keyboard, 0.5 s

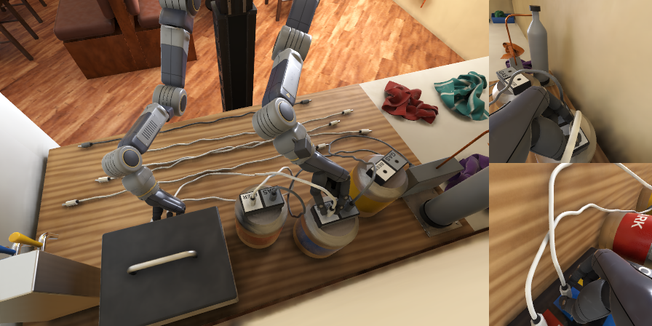R -207 682 187, -5 66 -75, 87 40 29, 3, tips 16 34 124, 17 59 125, 7 45 63, -10 43 56, -22 42 51. L 191 513 193, 8 75 -66, -99 2 -11, 3, tips 15 -34 124, 17 -60 125, 7 -45 62, -10 -43 56, -22 -42 51. Base. Camera 736, 0 85 52, 100 0 0

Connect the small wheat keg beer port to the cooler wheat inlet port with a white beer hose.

R> a5 f3 w14 k3 e2 l1 z4 thumb 0 -25 9 index -5 25 11 L> a1 r15 s4 k1 j1 z4 thumb 0 25 9 index -4 -25 10
